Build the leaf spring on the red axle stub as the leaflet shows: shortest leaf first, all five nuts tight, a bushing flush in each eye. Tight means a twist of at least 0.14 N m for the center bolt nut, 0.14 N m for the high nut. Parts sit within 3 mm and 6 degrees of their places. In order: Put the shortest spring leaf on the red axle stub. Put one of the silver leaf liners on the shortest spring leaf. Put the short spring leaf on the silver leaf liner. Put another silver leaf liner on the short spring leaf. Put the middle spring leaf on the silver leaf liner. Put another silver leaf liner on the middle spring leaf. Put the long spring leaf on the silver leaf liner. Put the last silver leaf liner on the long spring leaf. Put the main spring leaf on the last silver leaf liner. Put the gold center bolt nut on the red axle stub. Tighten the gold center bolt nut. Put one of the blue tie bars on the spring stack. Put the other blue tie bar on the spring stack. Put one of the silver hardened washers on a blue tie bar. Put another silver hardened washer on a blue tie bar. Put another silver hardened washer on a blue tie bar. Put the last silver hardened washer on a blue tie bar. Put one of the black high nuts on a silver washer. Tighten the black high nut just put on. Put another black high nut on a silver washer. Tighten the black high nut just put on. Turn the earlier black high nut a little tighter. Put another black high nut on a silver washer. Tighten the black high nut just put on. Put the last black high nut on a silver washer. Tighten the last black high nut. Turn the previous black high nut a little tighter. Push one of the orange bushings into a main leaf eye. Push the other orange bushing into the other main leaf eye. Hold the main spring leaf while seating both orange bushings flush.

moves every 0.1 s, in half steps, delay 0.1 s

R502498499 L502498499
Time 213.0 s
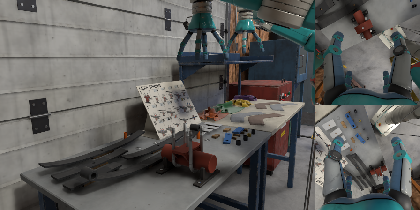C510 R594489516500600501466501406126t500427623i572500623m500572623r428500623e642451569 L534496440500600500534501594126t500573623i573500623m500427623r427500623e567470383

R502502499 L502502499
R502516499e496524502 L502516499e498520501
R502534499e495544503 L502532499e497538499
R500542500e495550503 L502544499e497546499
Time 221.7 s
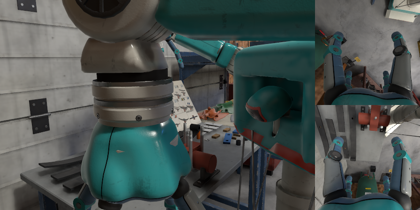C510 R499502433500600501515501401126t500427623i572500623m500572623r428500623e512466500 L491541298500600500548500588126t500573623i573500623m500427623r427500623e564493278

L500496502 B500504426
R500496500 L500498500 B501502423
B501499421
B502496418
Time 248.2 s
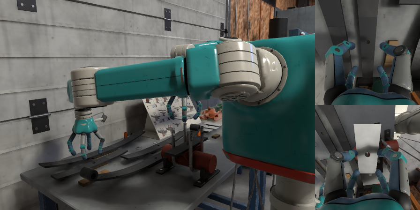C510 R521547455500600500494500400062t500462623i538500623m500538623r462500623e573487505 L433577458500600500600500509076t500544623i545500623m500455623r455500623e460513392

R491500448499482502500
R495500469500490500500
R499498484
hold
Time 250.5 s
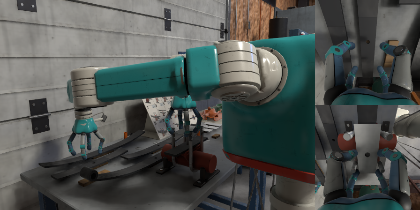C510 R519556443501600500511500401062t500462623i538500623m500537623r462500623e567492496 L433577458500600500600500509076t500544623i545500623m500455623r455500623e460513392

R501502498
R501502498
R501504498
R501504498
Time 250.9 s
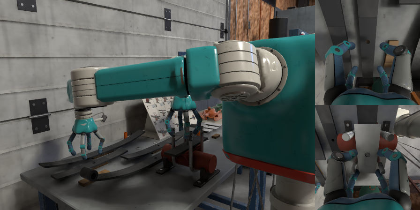C510 R519557443501600500511500401062t500462623i538500623m500537623r462500623e567493496 L433577458500600500600500509076t500544623i545500623m500455623r455500623e460513392

hold
hold
hold
R503508500
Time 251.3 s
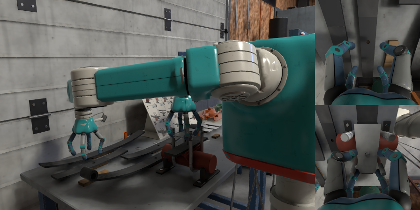C510 R519558443501600500511500401062t500462623i537500623m500537623r462500623e567493496 L433577458500600500600500509076t500544623i545500623m500455623r455500623e460513392

R503522500
R501528498
R501528498
R501524498
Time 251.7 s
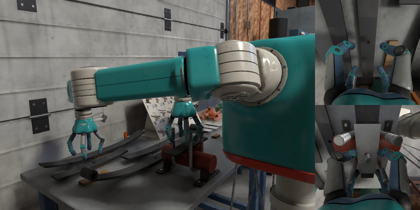C510 R519563443501600500511500401062t500462623i537500623m500537623r462500623e566496496 L433577458500600500600500509076t500544623i545500623m500455623r455500623e460513392

R503518500i493499499m500493499r508499499
R503512500i493499499r508499499
R501508498i492499499r508499499
Ri492499499r507499499
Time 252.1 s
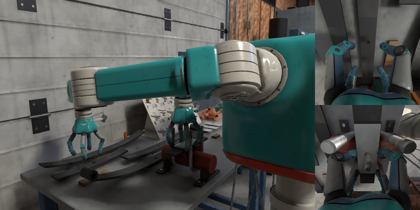C510 R519567443501600500511500401062t500462623i538500623m500538623r462500623e566498496 L433577458500600500600500509076t500544623i545500623m500455623r455500623e460513392

Ri492499499r507499499
Ri493499499r507499499
Ri493499498r508499499
Rt500504499i494499499m500494499r506499499 Lt500502500i502500500m500498500r498500500
Rt500501500i498500500m500498500r502500500
Rt500499500i501500500m500501500r499500500 Lt500502500
Rt500498500i502500500m500502500r498500500
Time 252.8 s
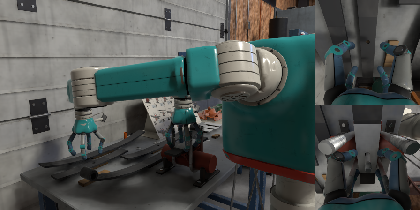C510 R519567443501600501511500401062t500462623i538500623m500538623r462500623e566499496 L433577458500600500600500509078t500546623i546500623m500454623r454500623e460513392

R501498498t500497500i503500500m500503500r497500500
Rt500496500i504500500m500504500r496500500
Rt500496500r496500500
Rr498500500
R501494498t500499500 L501500498
R501474498 L500518497
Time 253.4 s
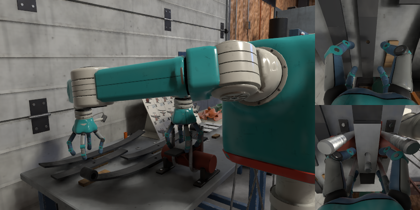C510 R519568443501600500511500401073t500456623i543500623m500543623r457500623e566499496 L433577458500600500600500509080t500547623i546500623m500454623r453500623e460513392

R503446500 L499536494
R500416500 L499544494
R502394504500502500500 L500546497
R515398521500510500500 L501536498
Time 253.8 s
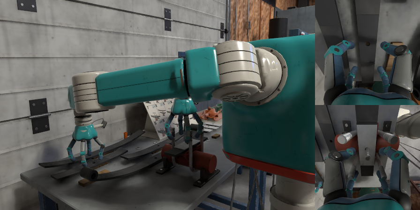C510 R519557443501600500511500401073t500456623i543500623m500543623r457500623e567493496 L432585457500600500600500509080t500547623i546500623m500454623r453500623e461517392

R527420545500520500500 L501524498
R541464572500530500500 L501510498
R555502595501540498500
R554522606501544498500
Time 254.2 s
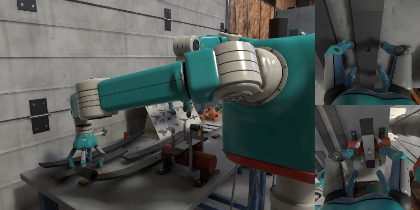C510 R526541456500600500492500400073t500456623i543500623m500543623r457500623e578483510 L432591457500600500600500509080t500547623i546500623m500454623r453500623e462520394

R548526607500542500500
R541530607500540500500
R536532610501540498500
R529534613501538498500
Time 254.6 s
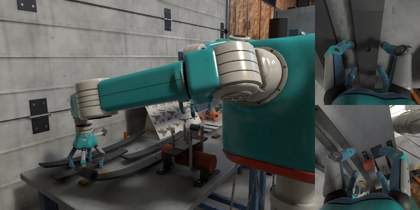C510 R535547477500600500464500407073t500456623i543500623m500543623r457500623e590485523 L432591457500600500600500509080t500547623i546500623m500454623r453500623e462520393

R524534612500536500500
R524534612500536500500
R524536612502536501500
R523536611502536501500
